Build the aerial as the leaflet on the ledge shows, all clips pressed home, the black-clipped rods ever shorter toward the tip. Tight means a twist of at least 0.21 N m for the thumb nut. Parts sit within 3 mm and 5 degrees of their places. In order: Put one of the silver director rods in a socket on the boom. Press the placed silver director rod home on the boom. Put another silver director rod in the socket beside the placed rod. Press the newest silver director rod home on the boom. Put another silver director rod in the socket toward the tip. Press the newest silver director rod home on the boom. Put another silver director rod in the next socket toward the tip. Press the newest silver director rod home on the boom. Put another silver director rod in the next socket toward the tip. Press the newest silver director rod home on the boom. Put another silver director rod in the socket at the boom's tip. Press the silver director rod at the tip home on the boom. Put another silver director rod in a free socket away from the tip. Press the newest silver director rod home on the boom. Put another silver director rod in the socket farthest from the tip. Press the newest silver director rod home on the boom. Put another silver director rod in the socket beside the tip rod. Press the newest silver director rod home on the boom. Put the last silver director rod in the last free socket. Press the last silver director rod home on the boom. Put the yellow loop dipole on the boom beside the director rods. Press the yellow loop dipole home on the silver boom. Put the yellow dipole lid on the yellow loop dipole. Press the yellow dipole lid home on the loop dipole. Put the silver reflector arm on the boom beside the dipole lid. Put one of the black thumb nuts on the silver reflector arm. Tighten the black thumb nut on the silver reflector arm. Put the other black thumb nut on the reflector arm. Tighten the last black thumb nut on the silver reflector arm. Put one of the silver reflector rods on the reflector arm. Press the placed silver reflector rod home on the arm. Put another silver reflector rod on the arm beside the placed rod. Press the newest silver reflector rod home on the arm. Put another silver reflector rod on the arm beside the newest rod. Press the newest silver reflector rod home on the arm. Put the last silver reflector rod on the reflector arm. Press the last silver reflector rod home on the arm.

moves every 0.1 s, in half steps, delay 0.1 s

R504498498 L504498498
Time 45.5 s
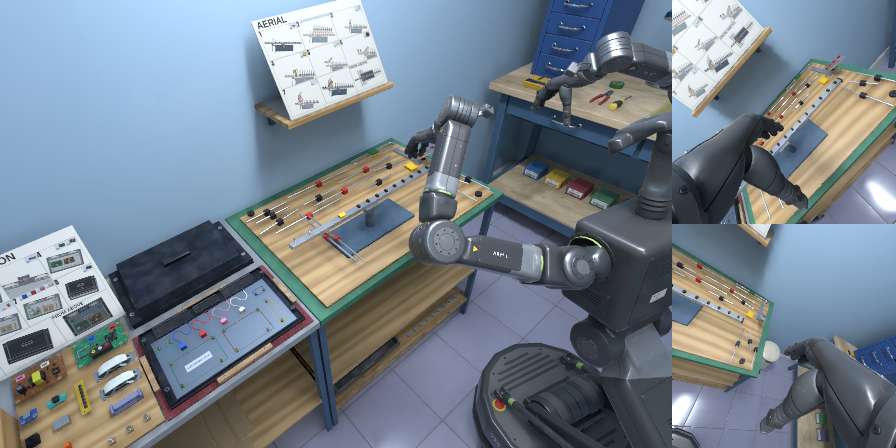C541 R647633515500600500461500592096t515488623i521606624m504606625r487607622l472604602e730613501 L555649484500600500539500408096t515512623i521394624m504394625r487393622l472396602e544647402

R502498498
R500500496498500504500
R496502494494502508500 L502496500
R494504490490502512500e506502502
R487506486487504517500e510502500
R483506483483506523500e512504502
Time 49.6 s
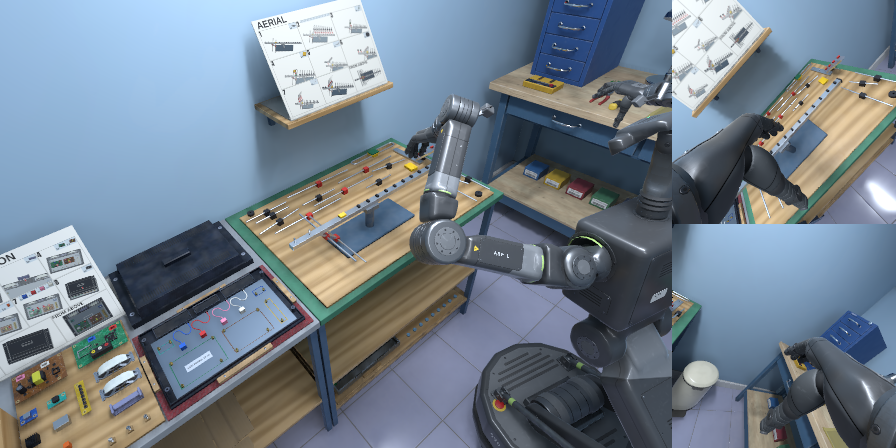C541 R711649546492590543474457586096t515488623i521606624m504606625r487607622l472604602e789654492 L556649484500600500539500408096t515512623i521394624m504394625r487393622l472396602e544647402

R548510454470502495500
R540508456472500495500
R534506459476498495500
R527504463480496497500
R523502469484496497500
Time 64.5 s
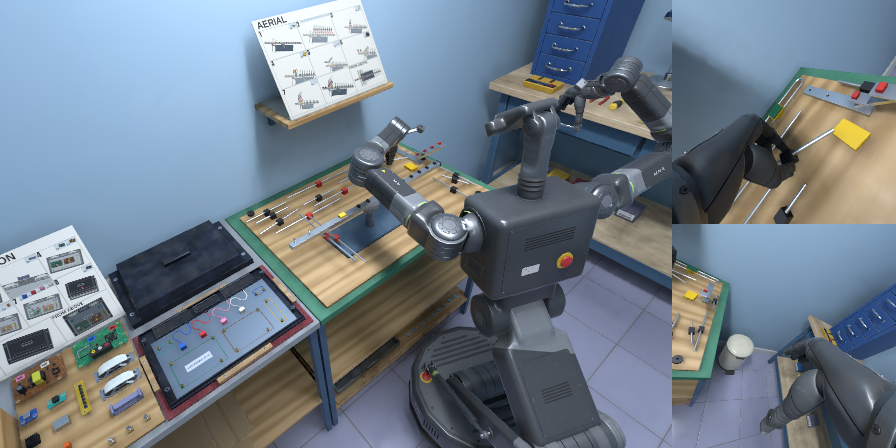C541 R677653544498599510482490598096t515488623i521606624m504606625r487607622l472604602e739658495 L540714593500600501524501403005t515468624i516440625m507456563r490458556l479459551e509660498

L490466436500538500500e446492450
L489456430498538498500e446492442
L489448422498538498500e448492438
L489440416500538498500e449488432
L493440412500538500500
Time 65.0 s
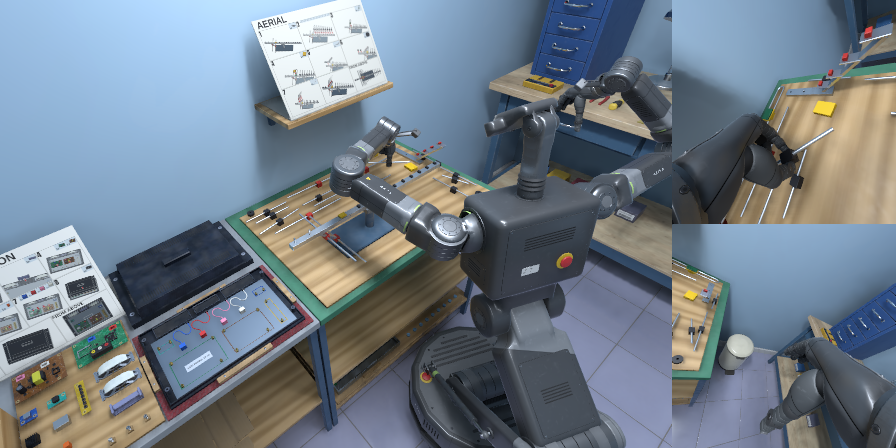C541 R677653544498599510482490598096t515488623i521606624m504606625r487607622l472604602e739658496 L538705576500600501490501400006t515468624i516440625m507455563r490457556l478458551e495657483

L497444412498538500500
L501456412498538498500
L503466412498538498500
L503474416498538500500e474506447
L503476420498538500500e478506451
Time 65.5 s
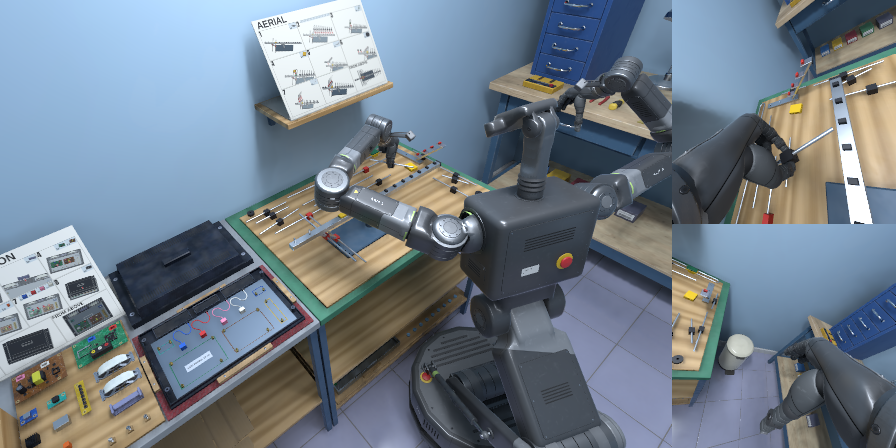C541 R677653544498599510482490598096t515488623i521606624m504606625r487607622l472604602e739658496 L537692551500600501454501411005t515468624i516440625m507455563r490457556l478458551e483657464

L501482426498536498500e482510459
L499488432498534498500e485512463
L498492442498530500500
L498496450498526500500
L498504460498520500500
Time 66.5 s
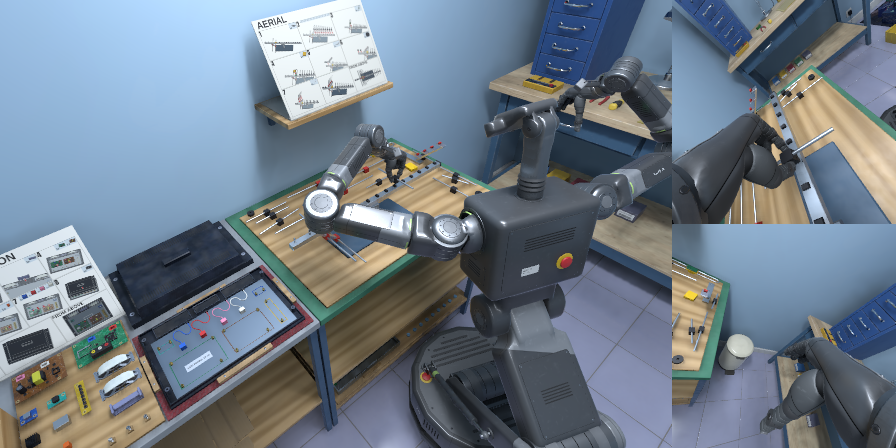C541 R677653544498599510482490598096t515488623i521606624m504606625r487607622l472604602e739658496 L538691528501600501422501437005t515468624i516440625m507455563r490457556l478458551e479662451

L500500498500500500500
hold
hold
hold
L498500500504498502500
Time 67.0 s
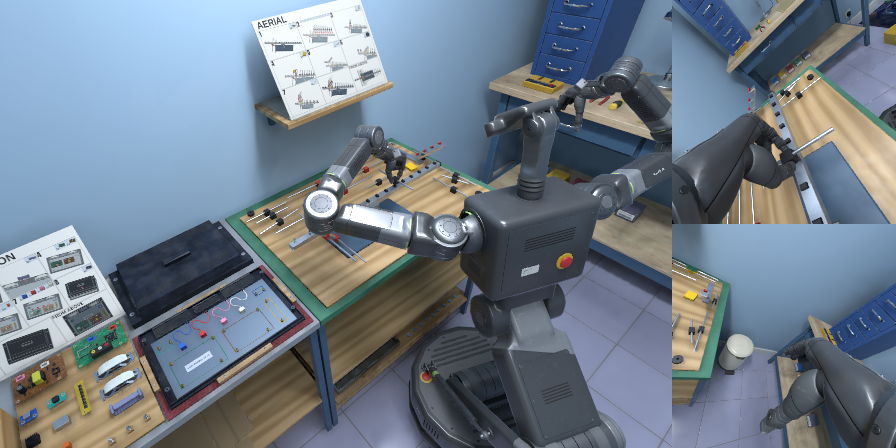C541 R677653544498599510482490598096t515488623i521606624m504606625r487607622l472604602e739658496 L538692528501600500422501437005t515468624i516440625m507455563r490457556l478458551e478662451

L498504502506496504500
L500508500
L500508500502498502500
L500508500
L500508498
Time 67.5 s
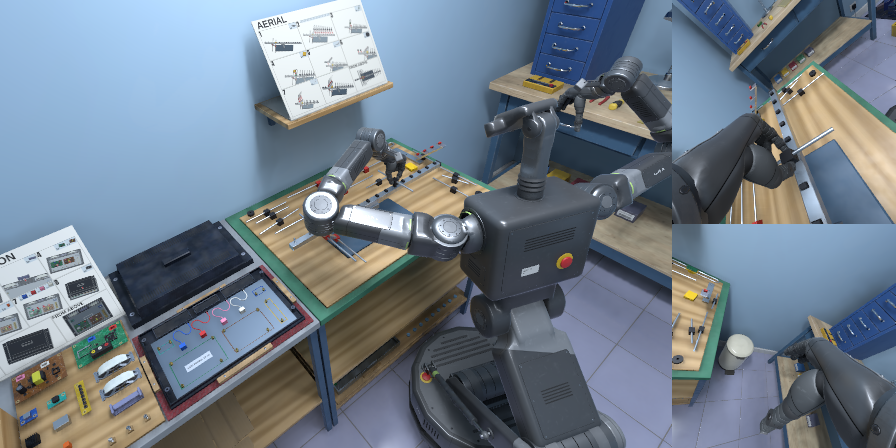C541 R677653544498599510482490598096t515488623i521606624m504606625r487607622l472604602e739658496 L537694529499600503424501436005t515468624i516440625m507455563r490457556l478458551e478663450

L500508498
L500506498
L500504498
hold
hold
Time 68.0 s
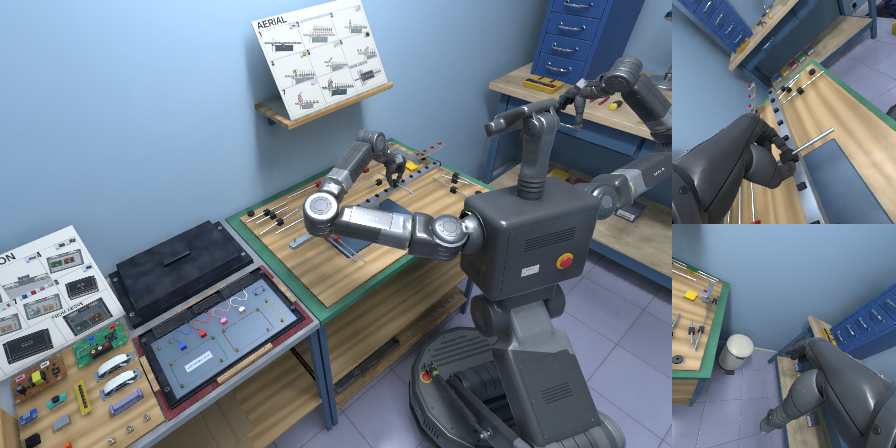C541 R677653544498599510482490598096t515488623i521606624m504606625r487607622l472604602e739658496 L538696529499600503424501436005t515468624i516440625m507455563r490457556l478458551e478664450

hold
L500500498t501494498i501506498
Lt500501500i500501500
Li500499500
L500494498t500501500i500499500
L500486498t500502500i500498500
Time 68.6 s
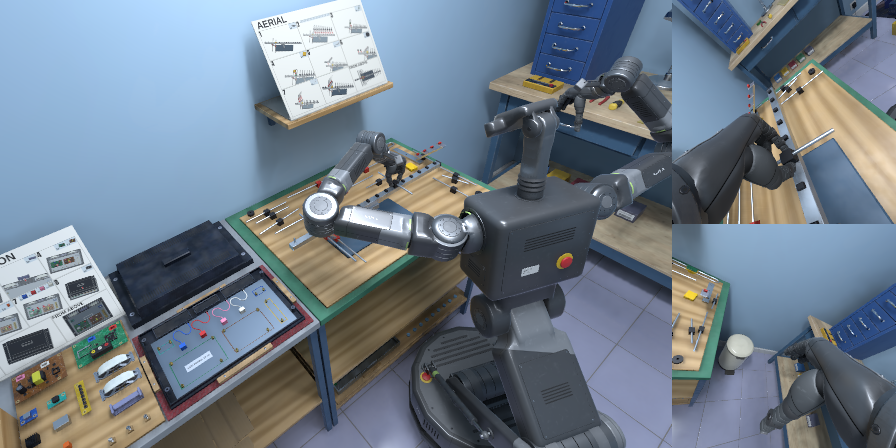C541 R677653544498599510482490598096t515488623i521606624m504606625r487607622l472604602e739658496 L538696529499600503423501436008t515470624i516439626m507455563r490457556l478458551e478664450

L500476498t500503500i499498500
L500474500t500505500i499495500m500501504r500502504l500501503
L504478502t500501500i500498499r500501504
L508486506498500500500t500499500m500501508r500502507l501502506
L512494510496500498500m500500505r500500504l500501503e507484518
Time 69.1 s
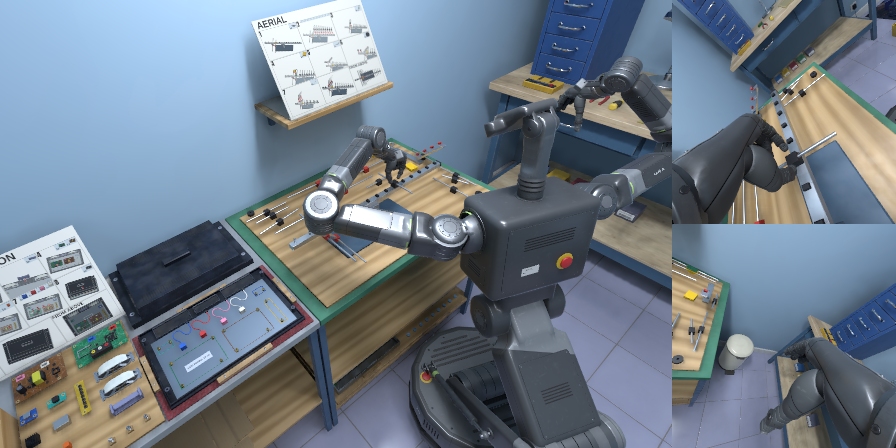C541 R677653544498599510482490598096t515488623i521606624m504606625r487607622l472604602e739658496 L538691529499600503423501436014t515474624i515434625m507456566r490458559l478459553e478662451

L514498511m499499504r500500503e507490518
L512500510498500498500m499500502r500500502l500500502e505492514
L506504504m500500502r500500502e502500508
L502506500m500500502r500500502
L500510500m500500502l501500501
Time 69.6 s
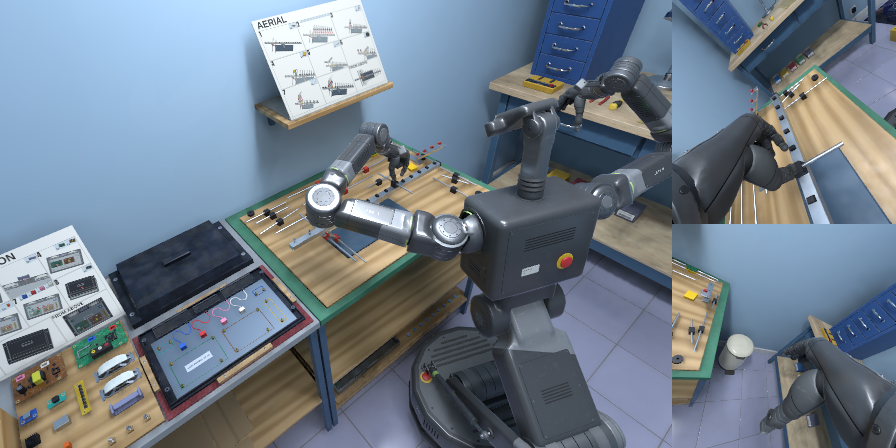C541 R677653544498599510482490598096t515488623i521606624m504606625r487607622l472604602e739658496 L541691532500600500424500436011t515472624i516435625m506456572r490459564l478460558e480660455

L500512500m500500502r500501501l501500501
L500520500i500500501
L500526500
L496532500
L494536500t500499501
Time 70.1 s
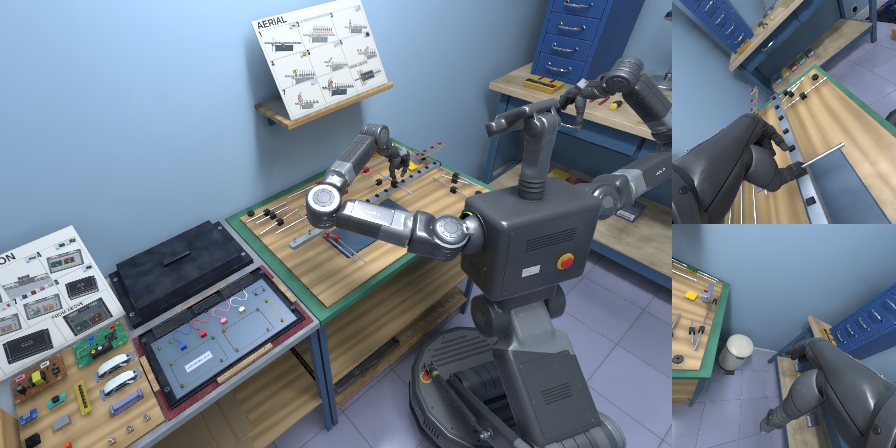C541 R678653544498599510482490598096t515488623i521606624m504606625r487607622l472604602e739658496 L541692532500600501424501435012t515473624i516434626m506456574r490460566l479460559e480661455

L500538500t500499501
L506536504
L502538508t501499502
L494538512
L490538508
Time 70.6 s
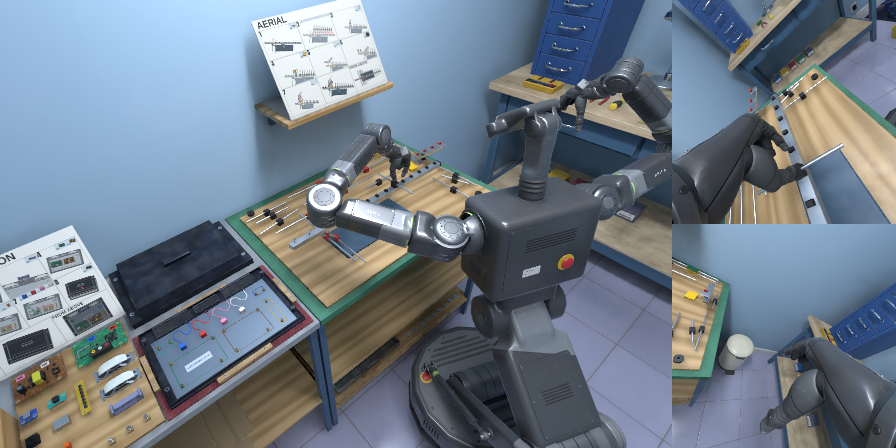C541 R678653543498599510482490598096t515488623i521606624m504606625r487607622l472604602e739658496 L542692532499600501424500435014t514475624i516434626m506456574r490460566l479460559e480661456

Lt500495500
L494540502t498494500
Lt498494499
L496538502t497494499
L496528496t497494499
L498512492t496493499
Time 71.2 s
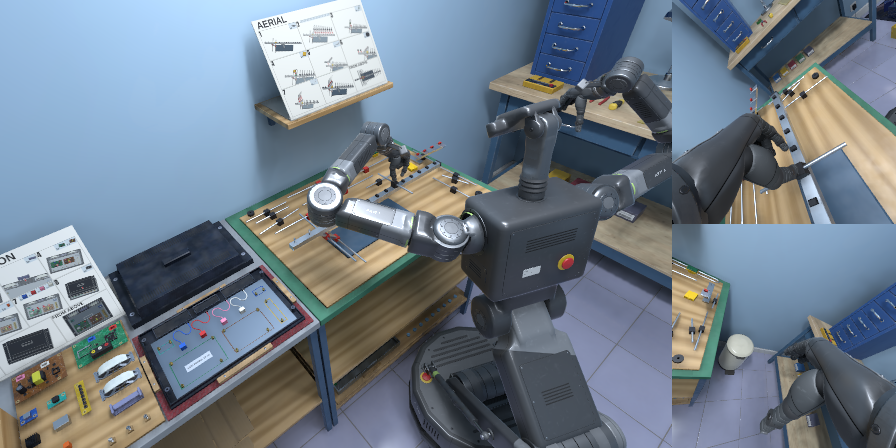C541 R678653543498599510482490598096t515488623i521606624m504606625r487607622l472604602e739658496 L541692533499600500424499435014t517474625i516434626m506456574r490460566l479460559e480661457

L498494494
L496478496t498497499i500498500
L484466497502492498500t500507500i500493500
L470468495502482500500t501510500
L456484496502474500500t501509500
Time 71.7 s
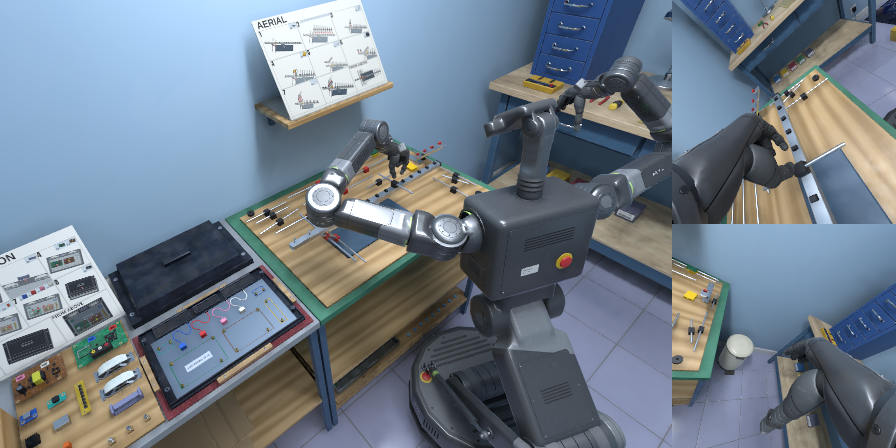C541 R677653544498599510482490598096t515488623i521606624m504606625r487607622l472604602e739658496 L540688532500600500425500434011t514470624i516432626m506456574r490460566l479460559e480660455

L446496498502468500500t501505500e488502460
L440506498500464500500e492504458
L436510498500462500500e492506460
L436514500500462500500
L436512500500462500500
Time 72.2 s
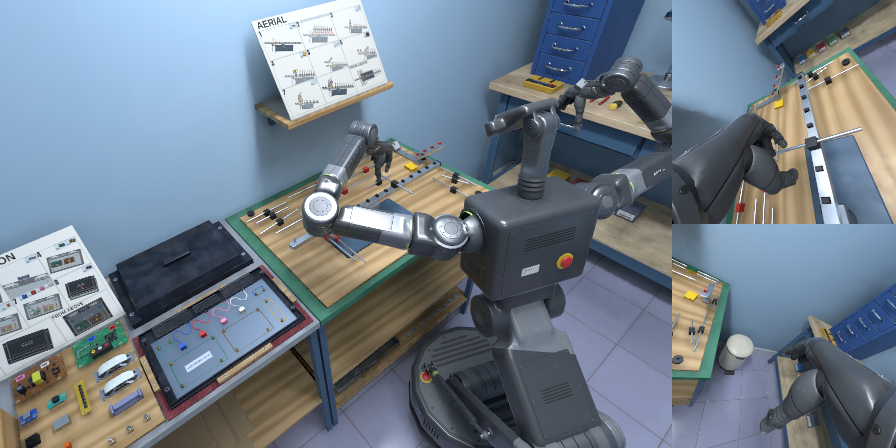C541 R677653544498599510482490598096t515488623i521606624m504606625r487607622l472604602e739658496 L526688531500600500447500415022t515479624i516428626m506456574r490460566l479460559e478661445

L438514500500462500500
L438514500500462500500
L438516502500462500500
L438516504500462500500
L438516504500460502500
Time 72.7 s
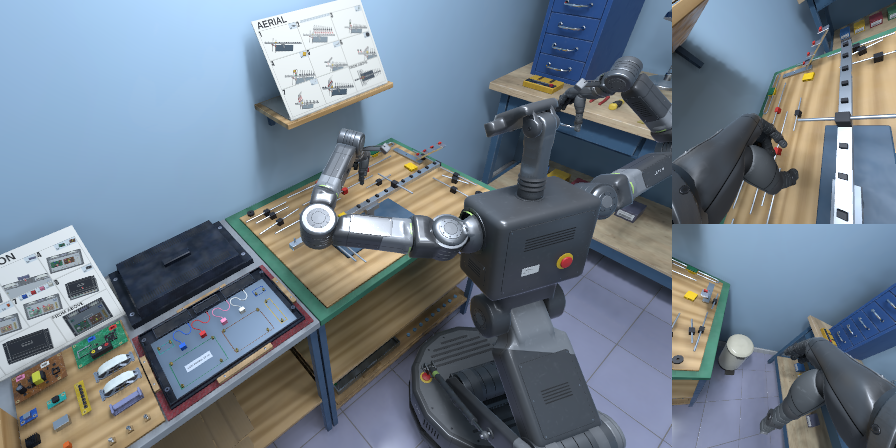C541 R677653544498599510482490598096t515488623i521606624m504606625r487607622l472604602e739658496 L507692532500600500483500401022t515479624i516428626m506456574r490460566l479460559e476665437

L440514502500462502500
L440516502500462500500
L440516502500462500500
L440516502500462500500
L440516502500462502500e498500496
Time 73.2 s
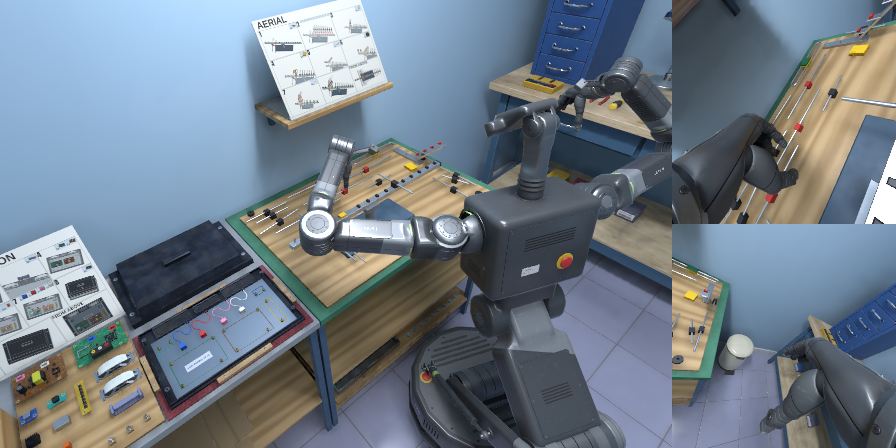C541 R677653544498599510482490598096t515488623i521606624m504606625r487607622l472604602e739658496 L493696533500600500515500401022t515479624i516428626m506456574r490460566l479460559e476666435

L440516502500462502500e498496498
L442516502500460500500
L444516500500462500500
L442516498500462500500
L442516498500462502500
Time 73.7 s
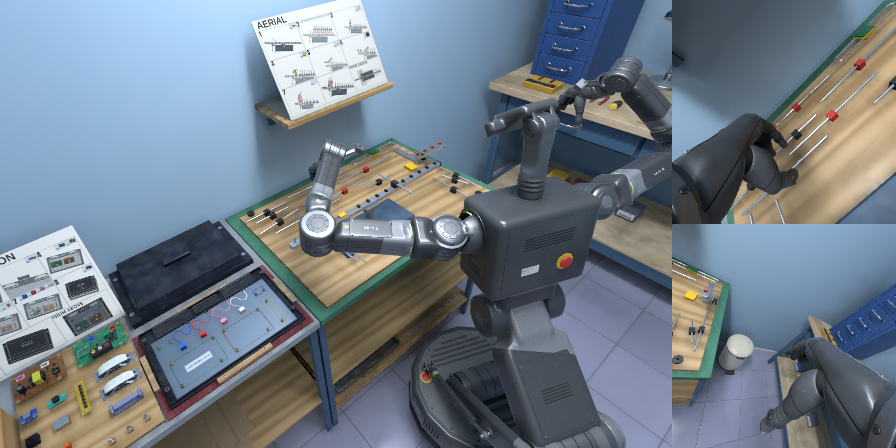C541 R677653544498599510482490598096t515488623i521606624m504606625r487607622l472604602e739658496 L477701533500600500548500412022t515479624i516428626m506456574r490460566l479460559e476666435

L442516498500462502500
L444516498500462500500
L442516498500462500500
L440514498500462500500
L440512500500462502500
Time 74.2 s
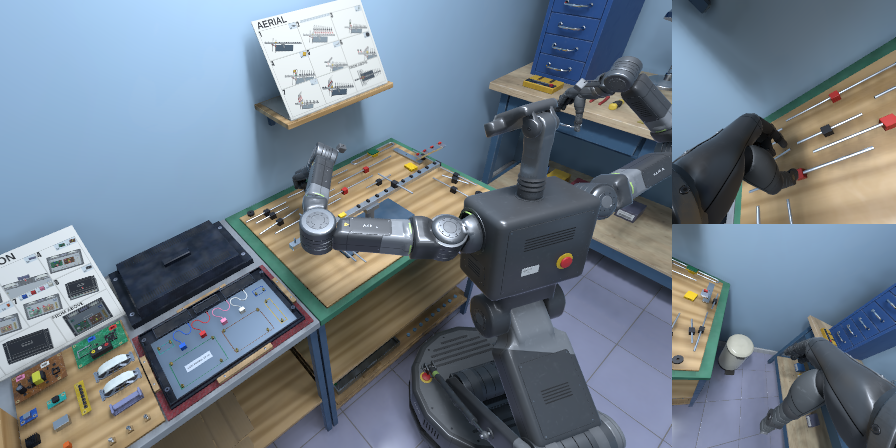C541 R677653544498599510482490598096t515488623i521606624m504606625r487607622l472604602e739658496 L461705533500600500575500434022t515479624i516428626m506456574r490460566l479460559e476667438

L440512500500460502500e503492526
L440512500500460500500e505490526
L436510500500462500500
L436512500500462500500
L436510502500462502500
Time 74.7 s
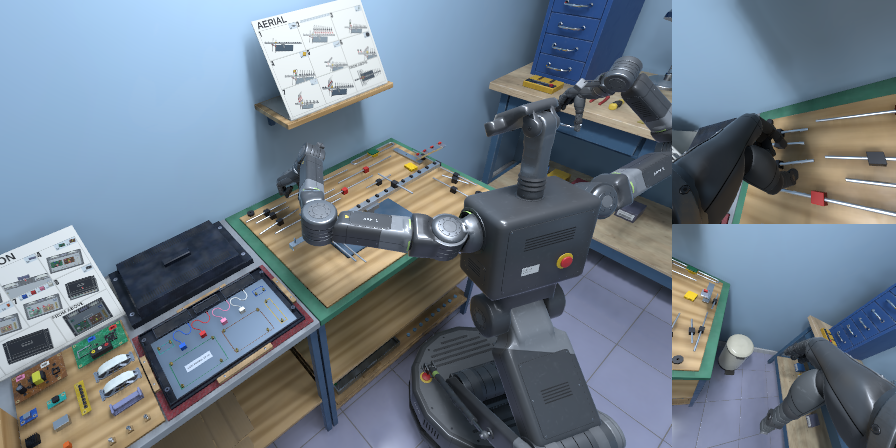C541 R677653544498599510482490598096t515488623i521606624m504606625r487607622l472604602e739658495 L445709533501600500594500465022t515479624i516427626m506456574r490460566l479460559e477666445

L436508504500462502500
L438508504500464502500
L442508502500466500500
L448508502500470502500
L454510504500474502500
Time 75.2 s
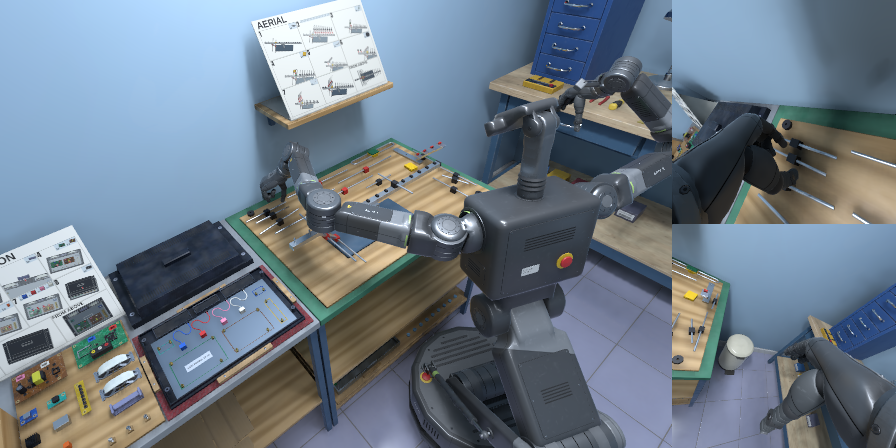C541 R677653544498599510482490598096t515488623i521606624m504606625r487607622l472604602e739658495 L428712534501600500600499498022t515479624i516427626m506456574r490460566l479460559e480666458

L464510503502478502500
L472510501502482500500
L482510499500488502500
L490510498500494502500
L496506498
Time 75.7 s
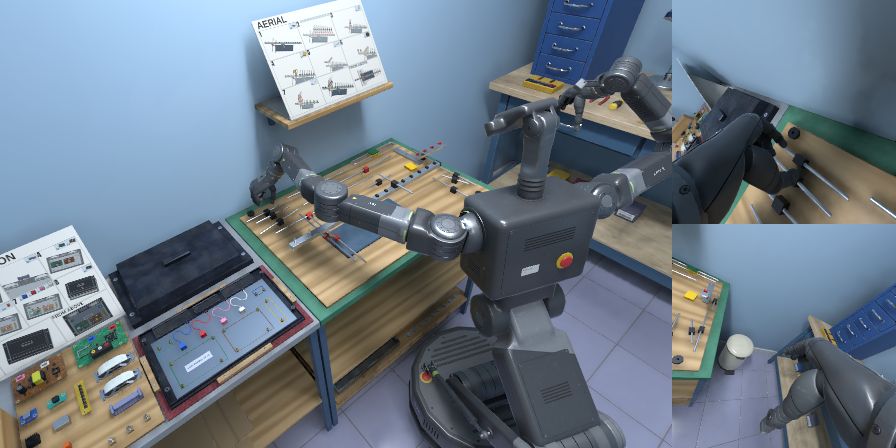C541 R677653544498599510482490598096t515488623i521606624m504606625r487607622l472604602e739658495 L419716535500600501599500516022t515479624i516427626m506456574r490460566l479460559e485668470

hold
L500498500500500500500
hold
hold
L502496498
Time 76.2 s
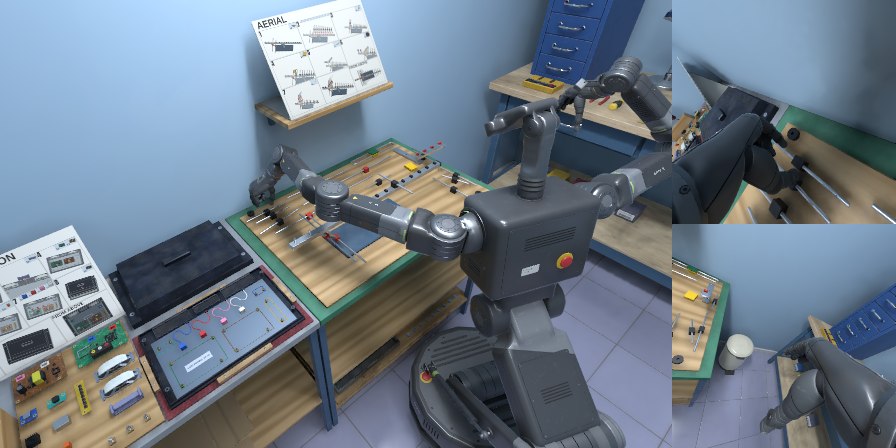C541 R677653544498599510482490598096t515488623i521606624m504606625r487607622l472604602e739658495 L418717535500600501599500517022t515479624i516427626m506456574r490460566l479460559e485669471

hold
L502502498
L504514500498500500500
L506522500
L506526500
L502524498
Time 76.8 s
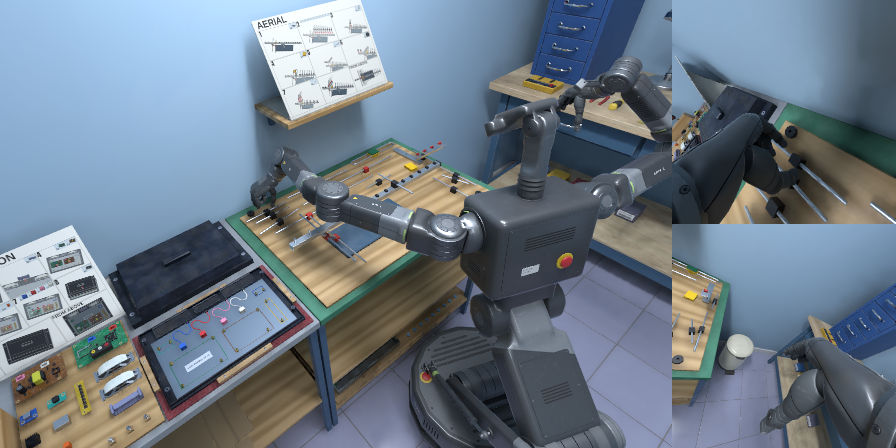C541 R677653544498599510482490598096t515488623i521606624m504606625r487607622l472604602e739658495 L419720535500600500599500517022t515479624i516427626m506456574r490460566l479460559e485670471

L502520498e500502502
L500516498t500494500i499506500
L502510500
L502508498t500494500i500507500
Lt500495500i500507500
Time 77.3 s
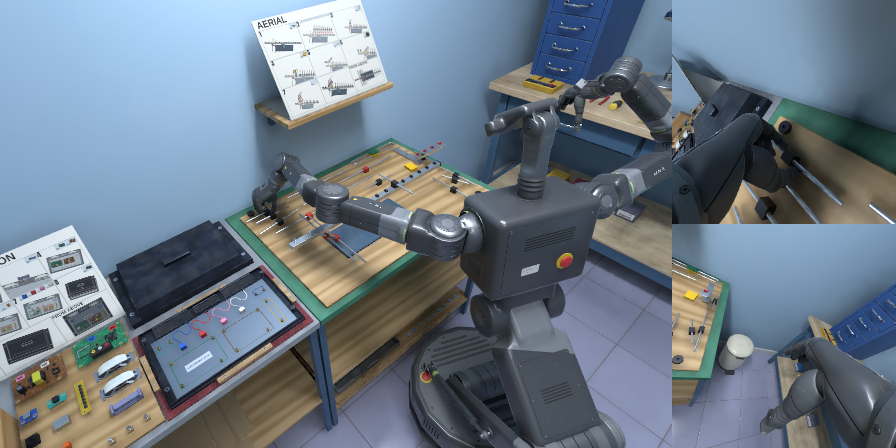C541 R677653544498599510482490598096t515488623i521606624m504606625r487607622l472604602e739658495 L419725535500600500599500517016t515475624i515432626m506456574r490460566l479460559e485671471

Lt500499500i500503499
Lt501496499i501507498m500500499
Lt501490497i502511496m500500497r500500497l500500498
Lt501486496i502513496
Lm500500497r500500497l501500497
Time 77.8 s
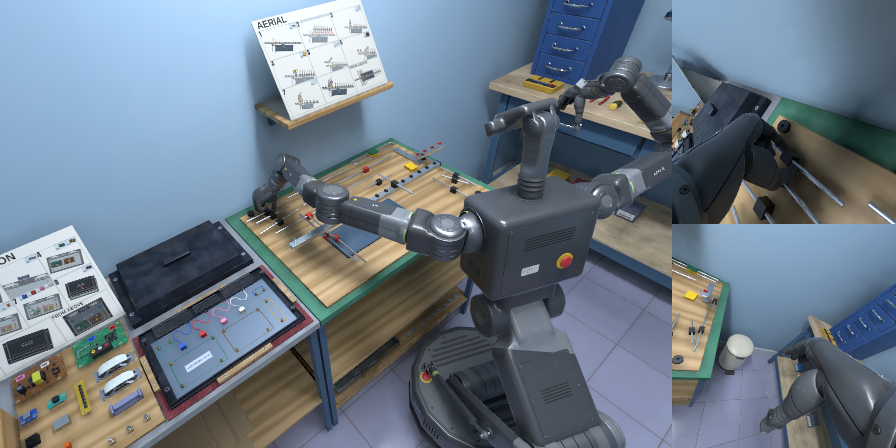C541 R677653544498599510482490598096t515488623i521606624m504606625r487607622l472604602e739658495 L419726535500600500599500517012t515473624i515436625m506456572r490460564l479460558e485672471

Lm500500497r500500497
Lm500500497l501499498
L502496500m500500497r500500497l500500498
hold
Lm500500497r500499497l500500498
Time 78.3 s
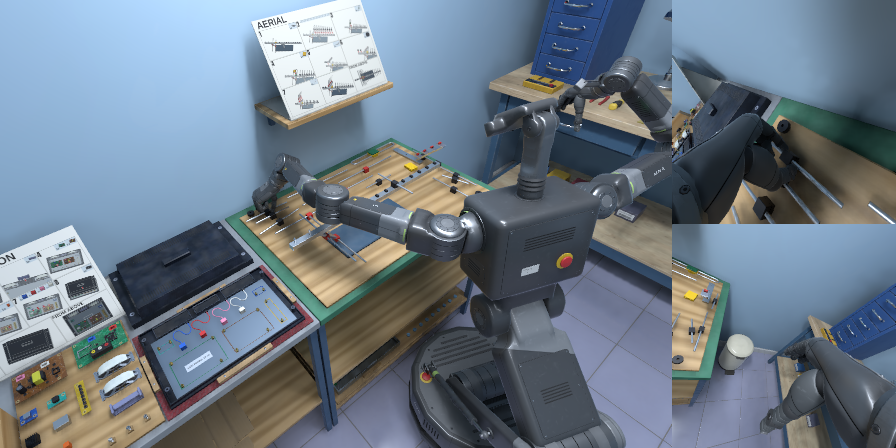C541 R677653544498599510482490598096t515488623i521606624m504606625r487607622l472604602e739658495 L419726535500600500599500517012t515473624i515436625m507456568r490460560l479460554e485672471

L502498498
Lm500500497r500499498l500499498
hold
L502492498
L502486498m500499498r500499499l500499499
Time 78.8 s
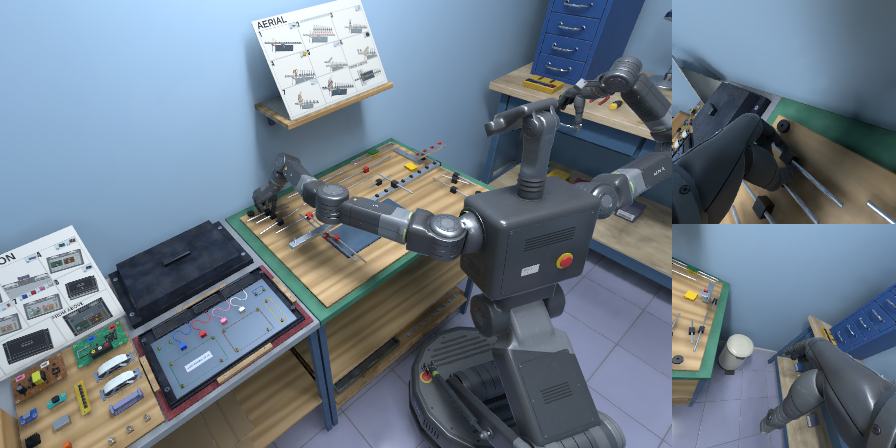C541 R677653544498599510482490598096t515488623i521606624m504606625r487607622l472604602e739658495 L419726535500600500599500517012t515473624i515436625m507456564r490459557l478459552e485672471

L504476500500502500500
L510470500500504500500
L520464501500510500500r499499499
L530462503500516500500
L540466504500520500500
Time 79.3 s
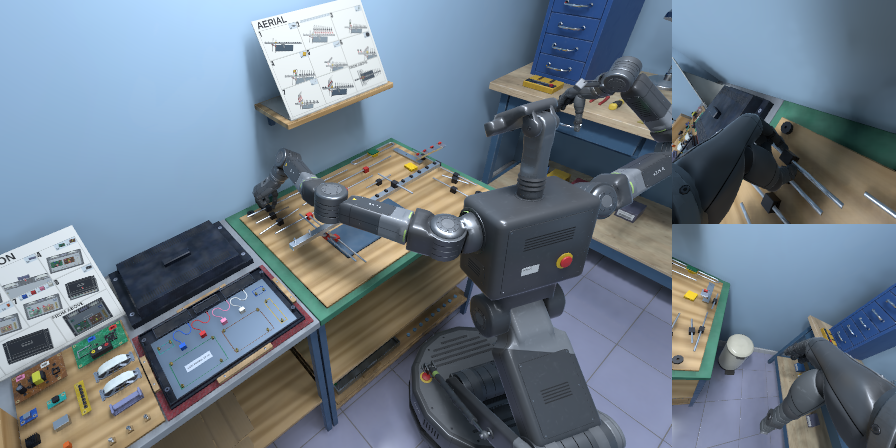C541 R677653544498599510482490598096t515488623i521606624m504606625r487607622l472604602e739658495 L422719536500600500599500512012t515473624i515436625m507455562r490458556l478458551e483668467

L550472506500524498500
L560476506500530498500
L568480505500532500500
L576478503500536500500e486492456
L584476499500538498500e488488454
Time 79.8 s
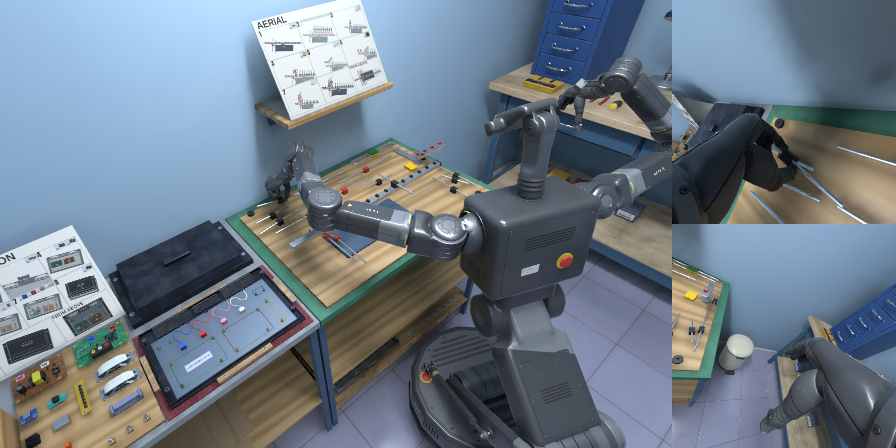C541 R677653544498599510482490598096t515488623i521606624m504606625r487607622l472604602e739658495 L435714537500600499599500490012t515473624i515436625m507455562r489457556l478458551e480666458

L590472495500538498500
L596466490500538500500
L600462488500538500500
L601460484500538498500
L603460482500538498500
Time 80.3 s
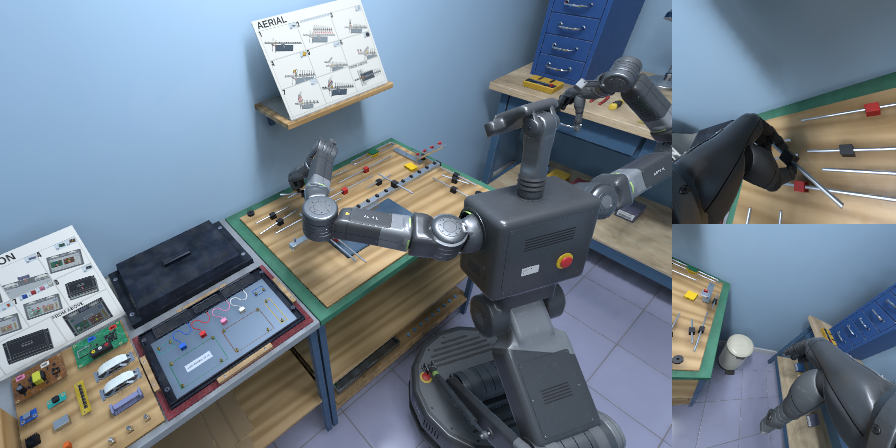C541 R677653544498599510482490598096t515488623i521606624m504606625r487607622l472604602e739658495 L459706536499600500590501457012t515473624i515436625m507455562r489457556l478458551e477665446

L603458480500538498500e497490476
L599460480500538498500e497488482
L601462480500540498500e502490488
L599464480498540498500e502490492
L599466480498538498500
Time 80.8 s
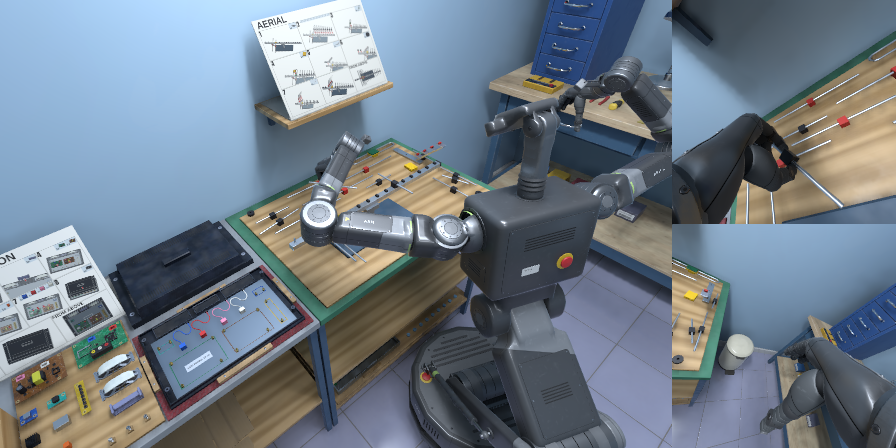C541 R677653544498599510482490598096t515488623i521606624m504606625r487607622l472604602e739658495 L486696532499600500569501428012t515473624i515436625m507455562r489457556l478458551e477663440

L597470478500538498500
L595472478500538498500
L593476478500536498500
L589482479500534500500
L577488479500532500500
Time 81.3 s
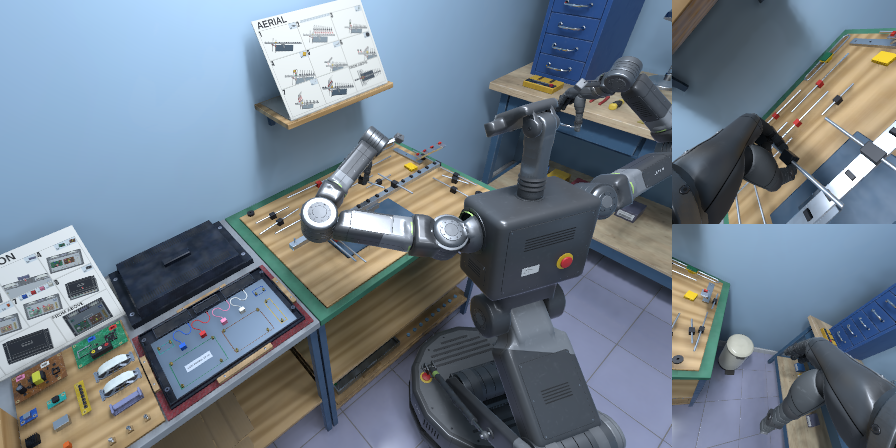C541 R677653544498599510482490598096t515488623i521606624m504606625r487607622l472604602e739658496 L511689527500600500541500409012t515473624i515436625m507455562r489457556l478458551e477660441

L565494482500528498500e506484508
L554502486500520498500e502486504
L542508488500516498500e502494506
L526512493500510498500e500502504
L510512496e500506502
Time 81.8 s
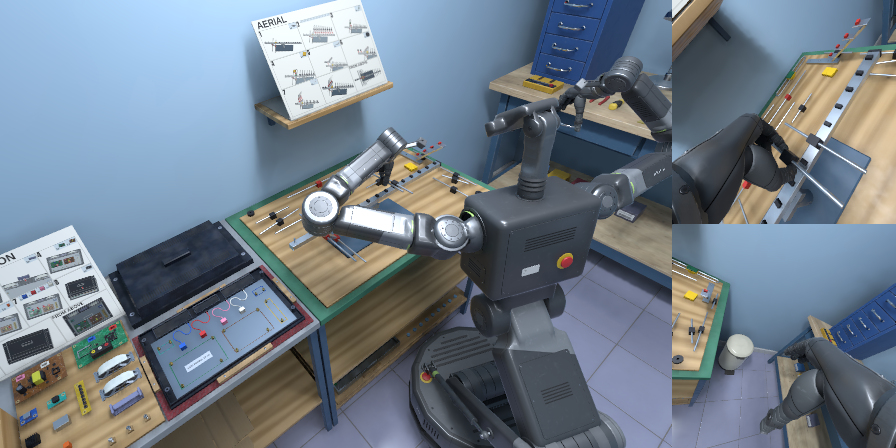C541 R677653544498599510482490598096t515488623i521606624m504606625r487607622l472604602e739658495 L528688523500600500519500402012t515473624i515436625m507455562r489457556l478458551e478657443

L502508498500502500500
L500504498
hold
hold
hold
hold
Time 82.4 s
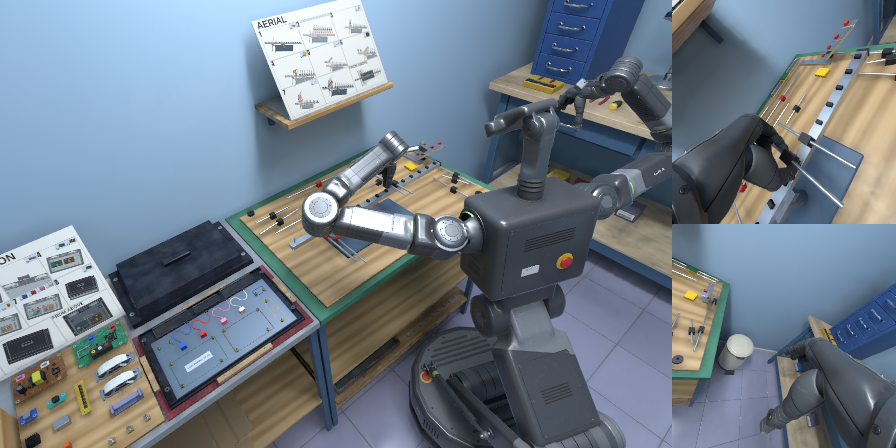C541 R677653544498599510482490598096t515488623i521606624m504606625r487607622l472604602e739658496 L530691522500600500517500401012t515473624i515436625m507455562r489457556l478458551e478658443

L500500500
L498500500
L498500500
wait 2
L498506498500500502500
L498512500498502504500
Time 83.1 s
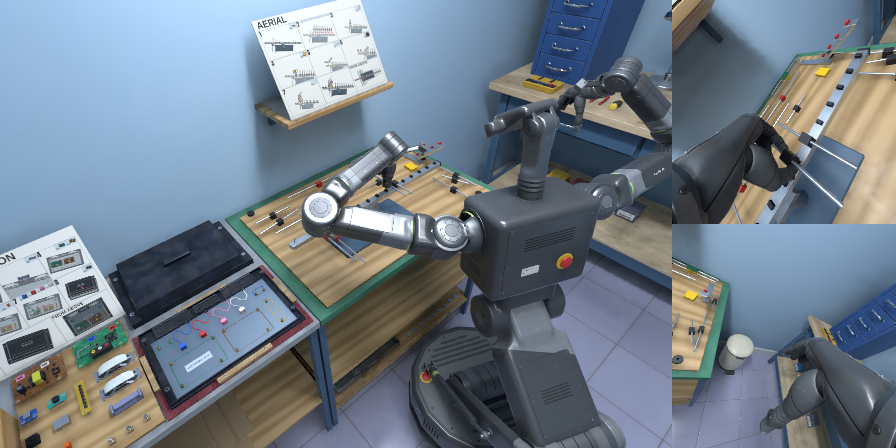C541 R677653544498599510482490598096t515488623i521606624m504606625r487607622l472604602e739658496 L529691522500600500517500401012t515473624i515436625m507455562r489457556l478458551e478659443

L498512500
L500510500
L500508498
L500506498
L498506498
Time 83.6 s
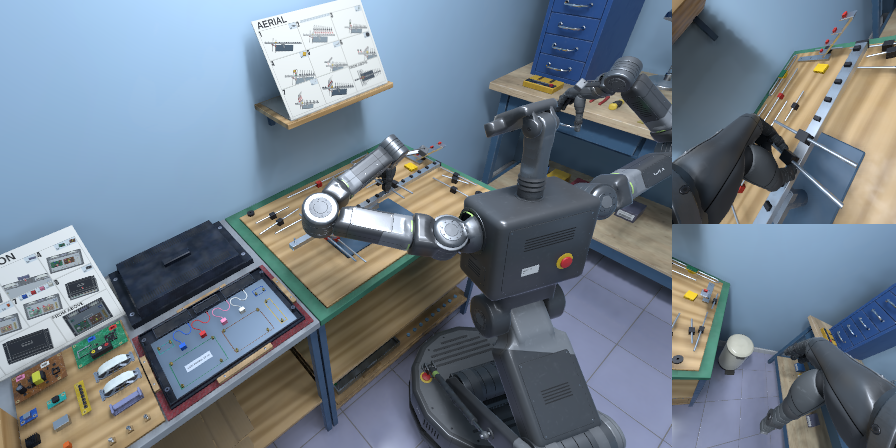C541 R677653544498599510482490598096t515488623i521606624m504606625r487607622l472604602e739658496 L529694522498600499516499401012t515473624i515436625m507455562r489457556l478458551e478660444

L500506498
L500506498
L500504500
hold
hold
